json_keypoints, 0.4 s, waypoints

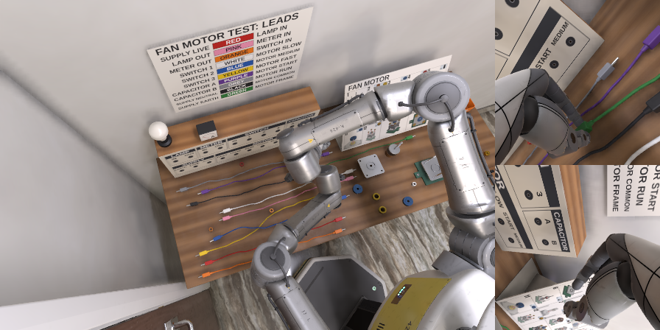R 559 -293 283, -40 -63 -67, 85 -53 0, 9, tips 16 33 134, 17 69 136, 7 47 80, -11 43 71. L 588 -231 32, 15 24 -96, -84 55 0, 0, tips 17 -39 134, 17 -63 135, 7 -47 74, -11 -44 65. Base. Camera 480 174 1187, 22 -25 -94, -77 -64 -1
{"right": {"points": [607.1, -217.5, 363.2, 547.0, -285.0, 282.9, 571.3, -300.4, 282.7], "thumb": [15.6, 32.7, 134.2], "index": [16.7, 68.7, 135.7], "middle": [6.7, 46.7, 79.8], "ring": [-10.7, 43.3, 70.9]}, "left": {"points": [569.2, -260.0, 147.5, 579.4, -225.9, 32.4, 596.1, -236.8, 32.4], "thumb": [16.7, -39.5, 134.0], "index": [17.4, -63.0, 135.5], "middle": [6.9, -47.4, 74.1], "ring": [-10.6, -43.6, 65.4]}, "base": [0.0, 0.0, 0.000]}

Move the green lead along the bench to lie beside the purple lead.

{"right": {"points": [607.5, -216.9, 363.0, 547.3, -284.4, 282.8, 571.7, -299.8, 282.6], "thumb": [15.6, 32.9, 133.8], "index": [16.6, 68.8, 135.7], "middle": [6.6, 46.8, 79.9], "ring": [-10.7, 43.3, 70.8]}, "left": {"points": [620.5, -187.6, 152.0, 630.3, -153.4, 37.0, 647.1, -164.4, 36.9], "thumb": [17.8, -52.9, 129.9], "index": [19.2, -49.7, 131.3], "middle": [6.9, -47.5, 70.1], "ring": [-10.7, -45.5, 60.5]}}
